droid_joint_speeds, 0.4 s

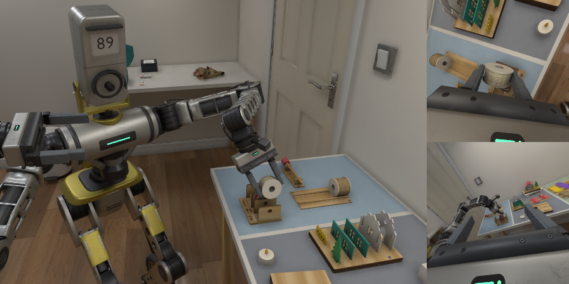R joints 61 37 7 116 -78 84 12, 385 -176 355, 40 92 -7, 89 -40 -20, 110. L joints 114 51 -99 108 -102 89 31, 506 255 111, 46 20 -87, -32 -87 -37, 57. Torso joints 229. Base. Camera 997 -334 626, -70 56 -45, 63 78 -1

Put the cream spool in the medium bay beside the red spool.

[0.00, 0.00, 0.00, 0.00, 0.00, 0.00, 0.00, 0.00, -0.04, -0.01, -0.03, 0.04, -0.06, -0.04, -0.07, 0.54, 0.000, 0.000, 0.000, 0.000]
